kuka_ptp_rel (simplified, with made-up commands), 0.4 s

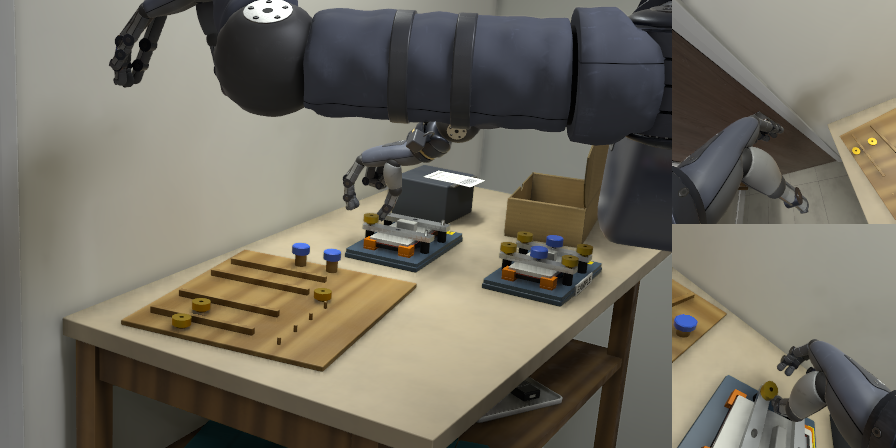R joints 26 77 -51 77 59 -17 29, 540 -592 67, 20 -4 -98, 96 -20 21, 37, tips 11 21 124, 24 74 126, 6 74 126, -10 41 66, -21 39 59. L joints 86 13 -67 86 49 -97 62, 610 -4 358, 0 0 -100, -100 0 0, 96, tips 15 12 123, 21 -106 124, 4 -106 125, -13 -107 122, -28 -104 102. Torso joints 751. Base. Camera 72 1142 578, 28 -92 -29, -95 -30 6

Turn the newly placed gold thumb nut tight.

R: PTP_REL {A1 -0.36, A2 -1.77, A3 1.81, A4 1.45, A5 -6.13, A6 -2.55, A7 4.93}
R: GRIP(39.0)
R: SET_thumb({thumb_x 2.4, thumb_y -0.7, thumb_z 0.0})
L: PTP_REL {A1 0.03, A2 -0.16, A3 -0.05, A4 -0.18, A5 -0.04, A6 0.01, A7 -0.01}
